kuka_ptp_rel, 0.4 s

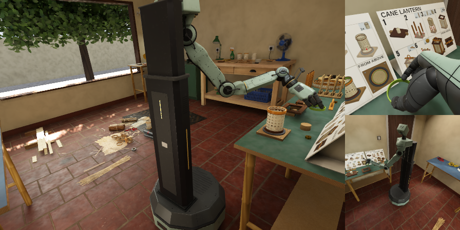R joints 50 30 77 -42 -75 109, 445 -644 99, 38 -54 -75, -82 -57 -1, 32, tips 20 20 149, 19 91 150, 8 53 81, -13 50 71. Torso joints 610. Base. Camera -828 -713 499, 67 64 -37, 67 -74 -8

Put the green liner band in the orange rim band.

PTP_REL {A1 4.81, A2 -7.60, A3 18.65, A4 2.19, A5 -7.35, A6 -8.25}
GRIP(17.3)
